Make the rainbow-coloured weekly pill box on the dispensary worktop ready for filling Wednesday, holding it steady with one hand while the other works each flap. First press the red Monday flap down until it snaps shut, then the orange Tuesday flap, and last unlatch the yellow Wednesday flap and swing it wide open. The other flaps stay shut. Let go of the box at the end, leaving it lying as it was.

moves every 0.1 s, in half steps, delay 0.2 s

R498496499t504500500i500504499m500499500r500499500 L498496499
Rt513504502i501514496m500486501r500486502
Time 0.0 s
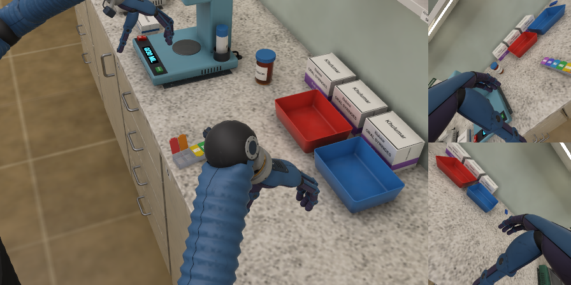C543 R527684407500600500593500537116t515473639i523611642m506611642r489611637e474698298 L451679547500600500407500463116t515527639i523389642m506389642r490388637e337691587

Rt509503500i501514495r499486502
R498498496t502504501i501513495m502489502r497486501 L498496496
Rt497508503i501513494m501486499r496486500
Rt499520506i501513493m499486499r497486500
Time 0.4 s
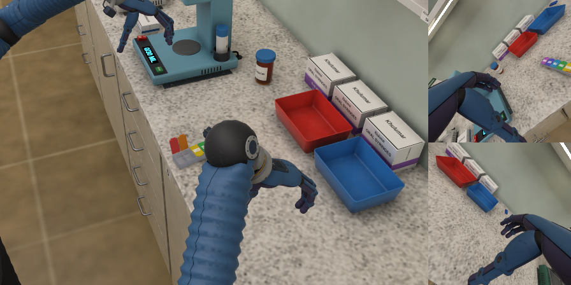C543 R527684407500600500593500537116t525477640i524626637m507597644r488597639e474698298 L451679547500600500407500463116t515527639i523389642m506389642r490388637e337691587

Rt501524506i501512492m497487498r498486499
Rt502527504i501512491m498487497r500487498
Rt502524502i501512491m499487497r501487498
R498496499t502522501i501511491m500487496r501487497
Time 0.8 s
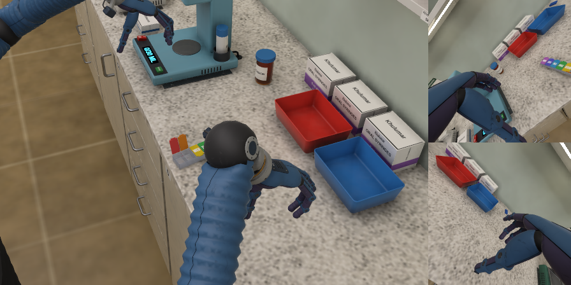C543 R527684406500600500593500537093t524503647i526643627m505579641r485578638e474698298 L451679547500600500407500463116t515527639i523389642m506389642r490388637e337691587

Rt502520500i501511490m500488496r501488496
Rt502521498i501509491m500488495r501488496
Rt503527495i500506493m500489494r502488495
Rt503532493m500489494r502489495
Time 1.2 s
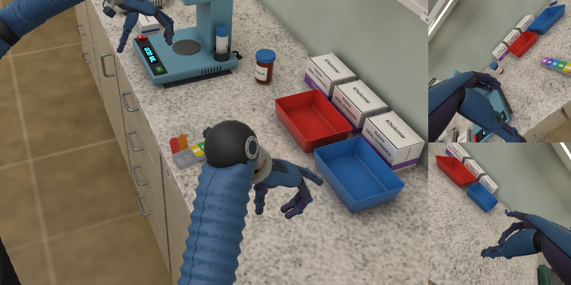C543 R527684406500600500593500537065t527530648i527658614m505562636r486561634e474698298 L451679547500600500407500463116t515527639i523389642m506389642r490388637e337691587

Rt503532491m500489494r502489494
Rt502531488m500490493r501490494
R498494496t502529484m500490492r501490493
Rt502527481m500491492r501490493
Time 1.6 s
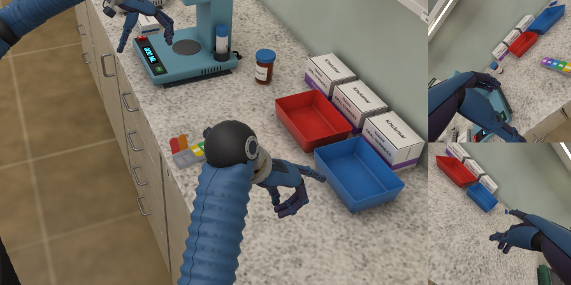C543 R527684406500600500593500537018t531571637i527661611m505547627r489546626e474698298 L451679547500600500407500463116t515527639i523389642m506389642r490388637e337691587

Rt502519486m501491492r502491492
Rt501511490m500492491r502492492
Rm499493491r502492492
R494496501m500493491r502493491 L502496497500502500500t500499501i500502500m500502500r500502500
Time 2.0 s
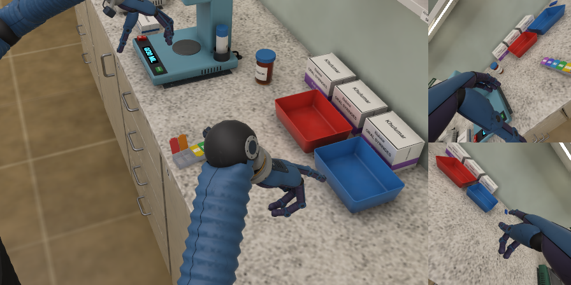C543 R527684406500600500593500537000t533599618i527661611m505535616r491534616e474698298 L451679547500600500407500463116t515527639i523389642m506389642r490388637e337691587

R479498515501494503500m500494491r500493491 L516498486500512500500t500496502i500505500m500505500r500505500
R460498534502486508500m501494491r500494491 L536500473497524501500t500493502i500508500m500508500r500508500
R440502554502480515500m501495491r500494491 L556508460494536501500t500490502i500510500m500510500r500510500
R425506566503474518500m500495490r501495491 L570516452494546501500t500490501i500510500m500510500r500510500
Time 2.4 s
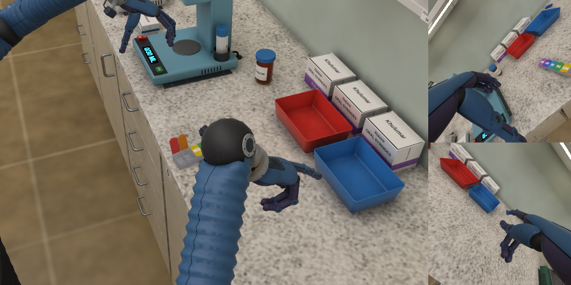C543 R521684411496600500590504543000t533601616i527661611m505526602r492523602e475698300 L457680543499600499403499474110t515522640i523396642m506396642r490396637e340692586

R415510574502472520500m500496490r501495491 L576526446494550501500t500492503i500510500m500511500r500510500
R415512574502472520500m500497490r501496490 L575530445493552500500t500489500i500510500m500510500r500510500
R415514574504472519500m500497490r500496490 L572536449493552500500i500505500m500505500r500505500e570528471
R416518573504472519500m500498490r500497490 L570542452493550500500i500504500m500504500r500504500
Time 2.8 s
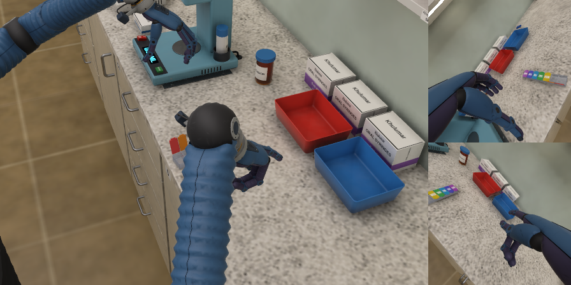C543 R505687425484599499580514558000t533601616i527661611m505521590r493518591e478700311 L471685534497600495400497506086t515510645i523408642m506408642r490407637e355697582

R418522574503472521500m500499492r500498490 L569546451493550500500t500502499
R418526574502472520500m500501495r500499492e513536574 L566552452493550500500i500502500r500502500
R418530574502472520500m500502496r500501494 L564554455494552501500t500499498
R419532572503472521500m500503497r500502496 L561558456494552501500t500496499
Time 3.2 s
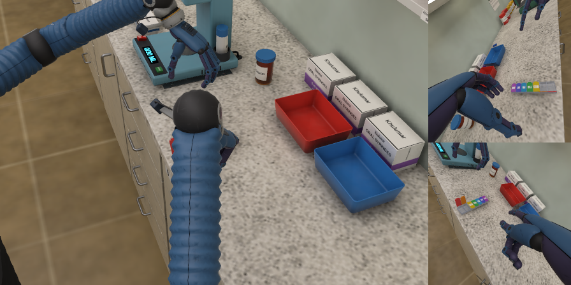C543 R487692441471595496564523574000t533601616i527661611m506519579r493515578e481705324 L486695524493599492410497543083t515510643i523412642m506412642r490411637e369703575

R422534571503472521500m500503497r500502496 L558560456493550500500t500497500
R423540570504474519500m500503497r500502496 L554566459493550500500t500499500i500502500m500501500
R428544566503474518500m500503497r500502496 L548564464494548501500t500494502i500505500m500503500
R436544557503476518500m500503497r500502497 L542560467494542501500t500499500i500499500m501500500e559522447
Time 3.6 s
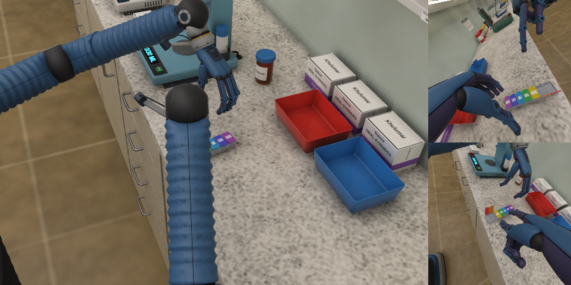C543 R470699456459591491544529585000t533601616i527661611m506523574r493517572e482713339 L498709515489599490432499573078t515506642i523413642m506413642r490412637e384711564

R450536542503482514500m500503497r500503497 L531548477497534501500t500499500i500501500m500501500
R466526528502488508500m500503497r500503497 L520534484497524501500t500502499i500497500m500499500
R483514513501494506500m500503497r499503497 L508516491500512500500i500499500
Rm500503497r499503497 L502502494m500499500
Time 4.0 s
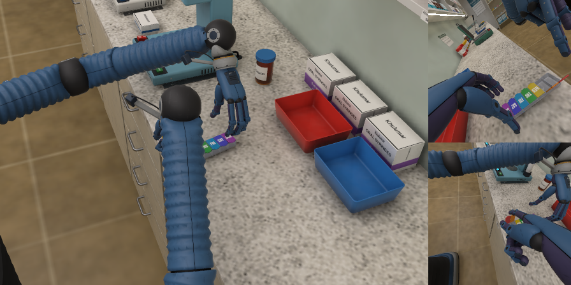C543 R459708466451586485527532591000t533601616i527661611m506528570r493521567e481721349 L506721510485598490454502589076t515504642i523414642m506414642r490412637e393714556

Rr499503497
Rr500503498
Rr500503498
R498496499r500503498
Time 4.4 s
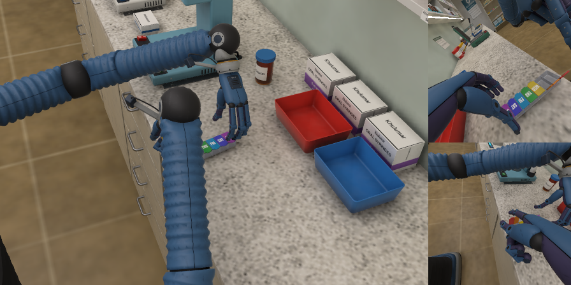C543 R459709467451586485527532591000t533601616i527661611m506531567r492526563e480722349 L506721510486599491454501589076t515505642i523413642m506413642r490412637e394715555

Rr500503498 L497496498
L497494498
hold
hold
hold
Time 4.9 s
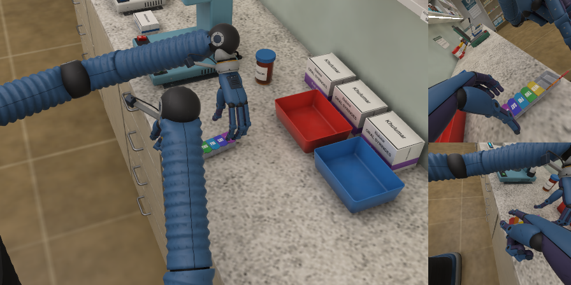C543 R458708467451586485527532591000t533601616i527661611m506531567r492529561e480722349 L506721510486599491454501589076t515505642i523413642m506413642r490412637e394715555

R500502500 L497522493t500499500i500503500m500503500r500503500
R502508504 L497546493t500495501i500507500m500507500r500507500
R503510507 L498556496499500502500t500492501i500510500m500510500r500510500
R502510508 L499542497t500490501i500511500m500511500r500511500
R502508508501500498500 L498528496t500489501i500511500m500511500r500510500
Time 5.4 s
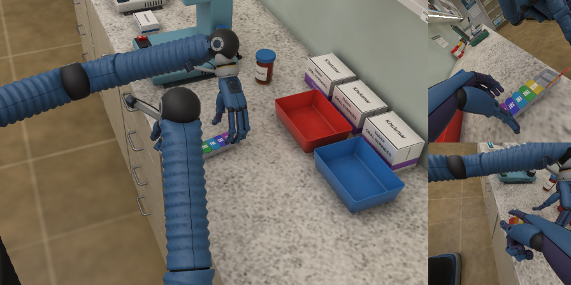C543 R459710467450586485527532591000t533601616i527661611m506531567r492529561e480722350 L505728509485598491454501589068t515502643i523418642m506418642r490417637e393719555

R503510507 L498512496t500489501i500499500m500510500r500510500
R503510507 Lt500494501i500496500m500505500r500505500
R503510507 L499500497i500505499m500501499r500505500
R503510507 Lt500484502i499514498m500505498r500502499
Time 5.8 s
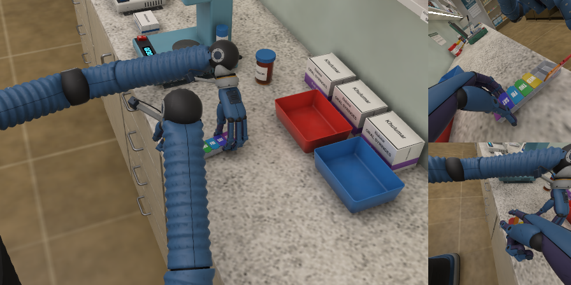C543 R460713470451586485527531591000t533601616i527661611m506531567r492529561e480724351 L505733509485598491454502589048t515490644i523424642m506429643r490430638e392722555

R501508506 Lt501471501i499518496m500508497r500504499
R501504503 Lt501467501i498517496m500510497r500504499
Lt501468500
L498500496i498517495r500505499
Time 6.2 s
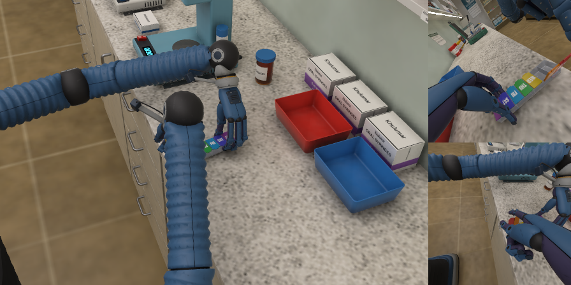C543 R460715471451586485527531591000t533601616i527661611m506531567r492529561e480725352 L505733509485598491454502589044t516488645i523429642m506430642r490431637e392722555

hold
hold
R499512497
R503524495500498500500
R510522485
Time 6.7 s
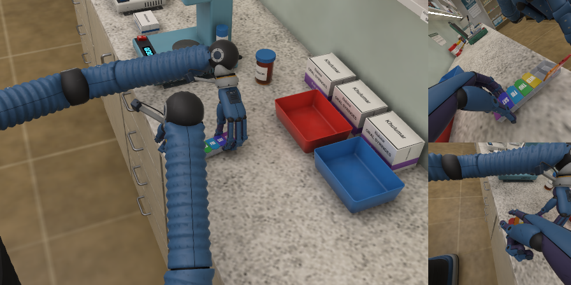C543 R461716472451586485527531591000t533601616i527661611m506531567r492529561e480725351 L505733509485598490454502589043t515487645i523429642m506430642r489431638e392722555

R518512471
R527514458
R531522451
R529526454
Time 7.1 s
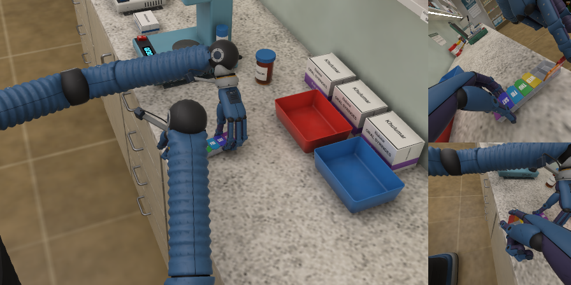C543 R464721466451586485526531591000t533601616i527661610m506531567r492529561e479728346 L505733509485598490454502589043t515487645i523429642m506430642r489431638e392722555

R522526462
R513526475 Lt500471500i499517495
R506524487
hold
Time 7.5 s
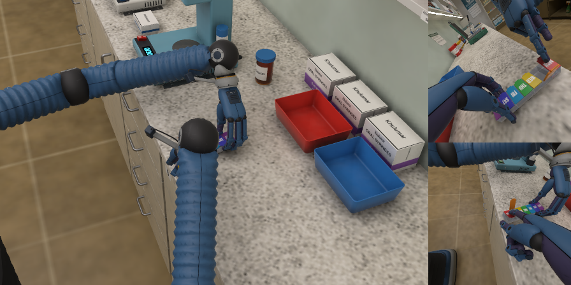C543 R469727459451586485526531591000t533601616i527661610m506531567r492529561e478732337 L505733509485598491454502589043t515487645i523429642m506430642r489431638e392722555

R498498499i499499502
R497476505i497497503
R497452517i496496504
R492436535i498498502e511468557
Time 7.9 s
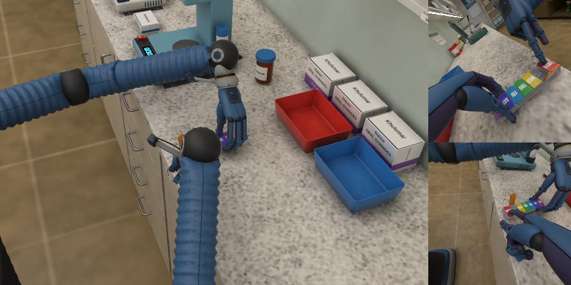C543 R470727459451586485526531591000t533601616i527661612m506531567r492529561e478732337 L505733509485598491454502589042t515487645i523429642m506430642r489431638e392722555

R486436553i501501499e509468572
R485456566i502502498
R486478567
R491494541i501501499
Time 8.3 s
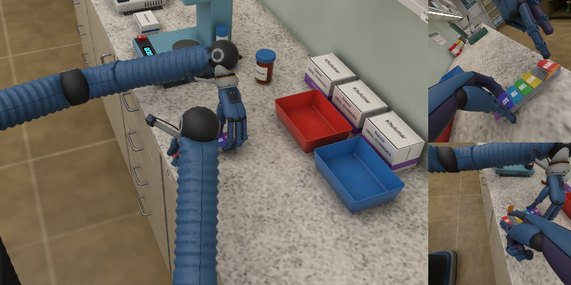C543 R468716467451586485526531591000t533601616i526659613m506531567r492529561e480725350 L505733509485598491454502589042t515487646i523429642m506430642r489431638e392722555

R496496514
hold
hold
R499512497 L499500497500502500500
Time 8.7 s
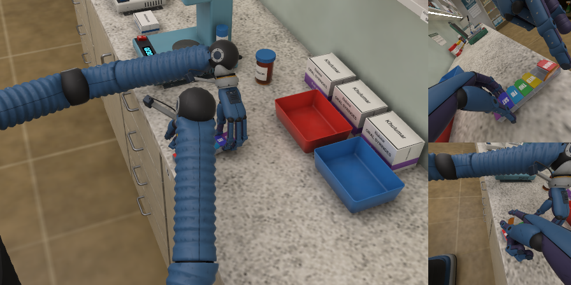C543 R467715475451586484526532591000t533601616i527661611m506531567r492529561e480724355 L505733509485598490454502589042t515487646i523429642m506430642r489431638e392722555

R498524496500502500500
R505522484
R515512472
R527514458 L498500496
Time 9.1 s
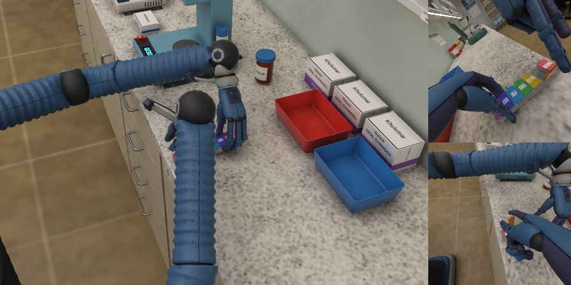C543 R467719475451586485527532591000t533601616i527661611m506531567r492529561e479726353 L505733509485598490455502589042t515487646i523429642m506430642r489431638e392722555

R531520451
R528526452
R522528462
R513526475
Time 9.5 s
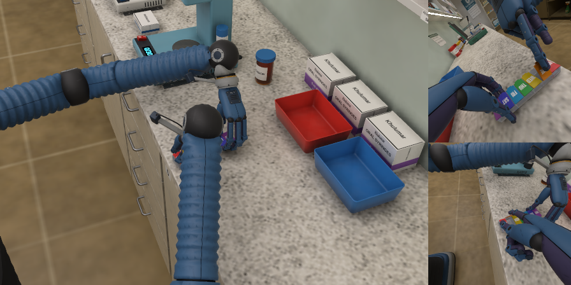C543 R473724465451586485527531591000t533601616i527661611m506531567r492529561e479729344 L505733509485598491455502589042t515487646i523429642m506430642r489431638e392722555

R506522487
R500514496
R499502497499500502500i498499501
R504486493503502511500i495498502
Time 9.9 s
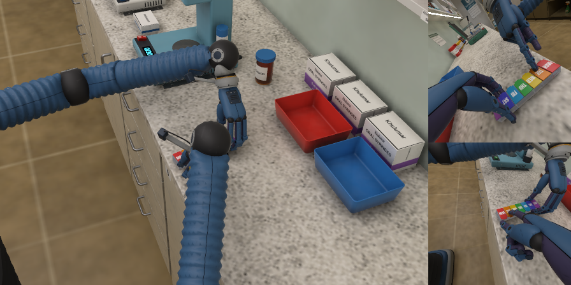C543 R475729462451586485527531591000t533601616i529662610m506531567r492529561e478732340 L505733509485598491455502589042t515487646i523429642m506430642r489431638e392722555

R512476489508506521500i494498503
R518484486509508522500
R522500483509506520500i501500500
R522510483510506518500i503501499
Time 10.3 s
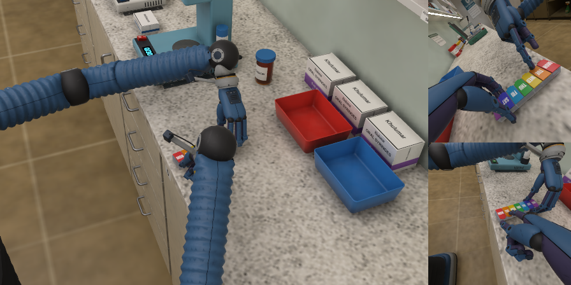C543 R477726461443581491527529592000t533601616i524660612m506531567r492529561e477734338 L505733509485598490455502589042t515487646i523429642m506430642r489431638e392722555

R522514483510506518500
R520524491508506517500
R516530501507504516500
R508522503505502510500
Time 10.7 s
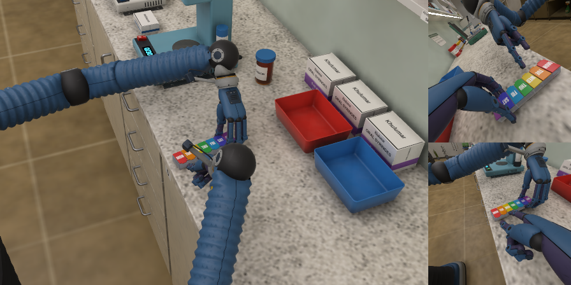C543 R481728458432573499527527593000t533601616i526661611m506531567r492529561e474741334 L505733509485598491455502589042t515487646i523429642m506430642r489431638e392722555

R502508501
hold
hold
R493504507 Lt500472499m499509497
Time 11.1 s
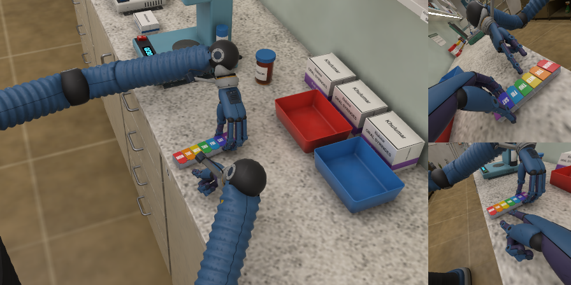C543 R483732459428569502527525593000t533601616i527661611m506531567r492529561e473744334 L505733509485598491455502589042t515487646i523429642m506430642r489431638e392722555

R488510516
R487508518498502499500
R490500512
R493492507500500500500
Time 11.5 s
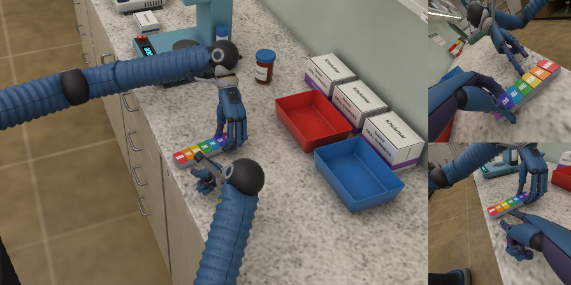C543 R481734462428569502527526593000t533601616i527661611m506531567r492529561e473745335 L505733509485598491455502589043t515488645i523429642m506430642r489431638e392722555

R495488504i501500499
R495488504i503503496
R494486506i505503495
R494486506i507503495
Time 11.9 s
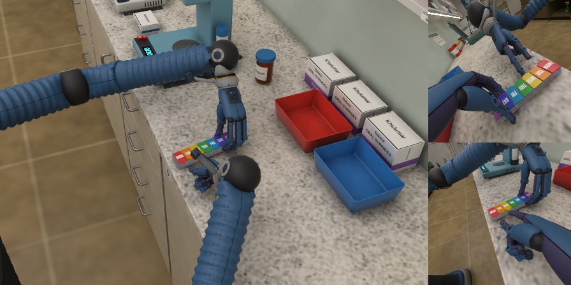C543 R480733463428569502528526592000t533601616i525660612m506531567r492529561e473744336 L505733509485598491455502589043t515488645i523429642m506430642r489431638e392722555

R495486504i508502496 Li499515496m500508498
R495486504i508501498
R494484506i507499502 Lt504471501
R493478507i507496505
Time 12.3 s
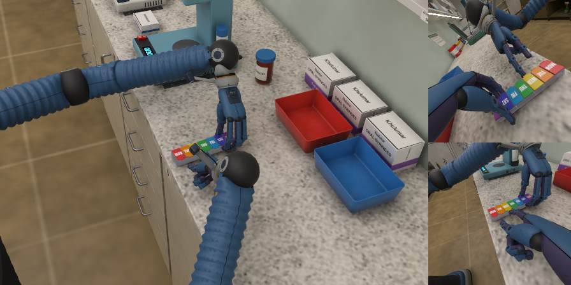C543 R479731464428569502528527592000t533601616i527662609m506531567r492529561e474743338 L505733509485598491455502589043t513488644i523430642m506430643r490430638e392722555

R493474507i506496505
R491472511i497499502
R489472514i494502498
R484478521
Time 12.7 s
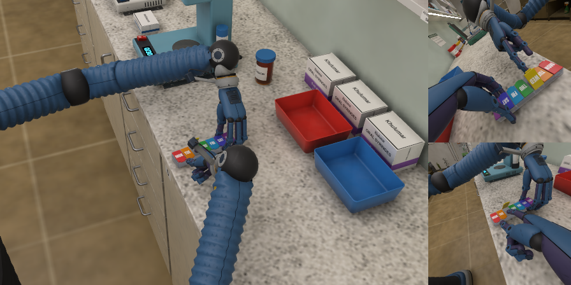C543 R478727466428569502527526592000t533601616i534658614m506531567r492529561e475741340 L505733509485598491455502589042t515487645i524429642m506429643r490430638e392722555

R480484528i497502498
R478490531
R479494529
R487496518
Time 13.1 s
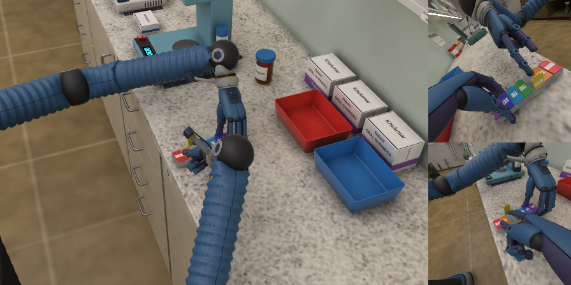C543 R474724472428569502527526593000t533601616i527661611m506531567r492529561e476740345 L505733509485598491455502589042t515487645i524429642m506429643r490430638e392722555

R495494504 Lt503473499i498516495m500509497
R507482485
R513472475
R510476480
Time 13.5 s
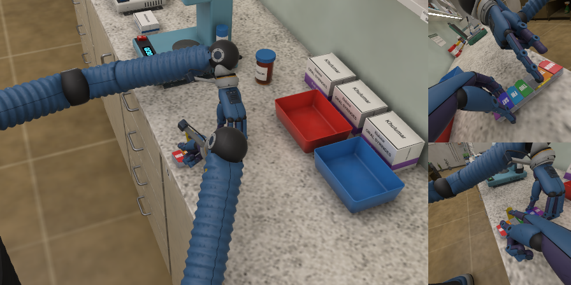C543 R473722473428569502527526593000t533601616i527661611m506531567r492529561e476739347 L505733509485598490455502589043t515488644i523429642m506429643r490430638e392722555

hold
R499496497
hold
R499494494 Lt503479501i499512497m499507498r500504499
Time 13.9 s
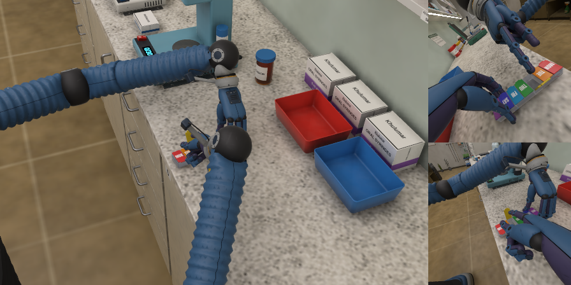C543 R475720471428569502527526593000t533601616i527661611m506531567r492529561e476737345 L505733509485598491455502589043t515488644i523429642m506429643r490430638e392722555

R499482483 L498502499t501493501i499504499m500502499r500501500
R499466471 Lt499500500i500499500m500499500r500499500
R494444461 Lt500501500
R487430454 L499500497m500499500r500499500
R479422451 L498498496t501500500i500499500r500499500
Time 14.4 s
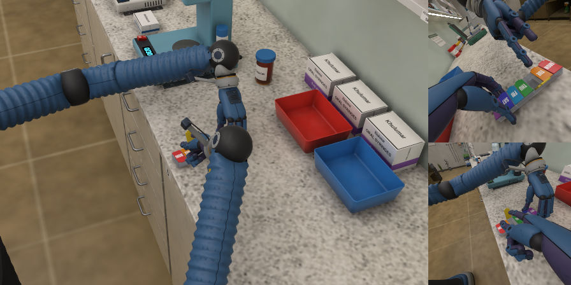C543 R475715467428569502527526593000t533601616i527661611m506531567r492529561e477735342 L505733509485598491455502589047t515490644i523427643m506428643r490429638e392722555

R473424452 L497496498t500502500i500497500m500497500r500497500
R469434452 Lt500506500i500493500m500494500r500492500
R470446450 L498490499t500510499i500492500m500491500r500490499
R476464456 L497472498t500511498i500491499m500490499r500489499e506484499
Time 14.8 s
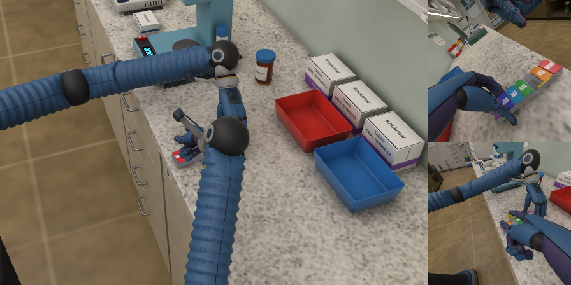C543 R470700458428570502528526593000t533601616i527661611m506531567r492529561e479729336 L505733509485598491455502589051t515492644i523425643m506426643r490426638e392722555

R482476465 L492452497t500510498i500491500m500490500r500490500
R489488479 L479426499t500509498i500490500m500490500r500490500
R495494492 L466410498t500509502i500490500m500490500r500490500
L449408499t500509500i500490500m500490500r500490500
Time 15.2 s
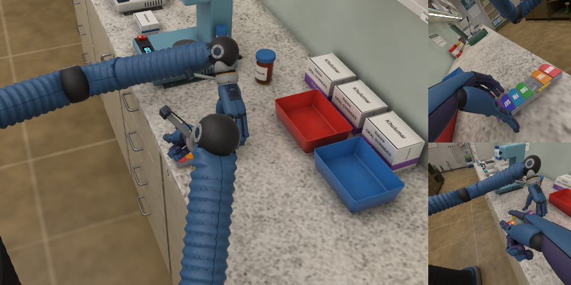C543 R466694449428569502528526593000t533601616i527661611m506531567r492529561e479727331 L504725509485598491455501589080t515506642i523411642m506411643r489411638e392717556

L436416497i500494500
L428430497t500506497e466482531
L428444495
L438464497
